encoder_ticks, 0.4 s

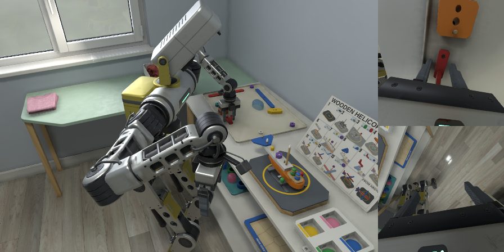R joints 130 82 -100 109 106 -116 31, 331 -399 340, 0 0 -100, 0 -100 0, 110. L joints 78 111 -117 125 69 -56 144, 189 450 18, 0 1 -100, 81 58 0, 44. Torso joints 389. Base. Camera 476 -904 917, -30 77 -57, 94 34 -4
3527,2980,907,3293,3253,734,2397,110,2935,3311,712,3465,2835,1405,3690,44,389,0,0,2048

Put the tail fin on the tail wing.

3527,2980,907,3293,3253,734,2397,110,2935,3311,711,3465,2834,1406,3691,4,389,0,0,2048
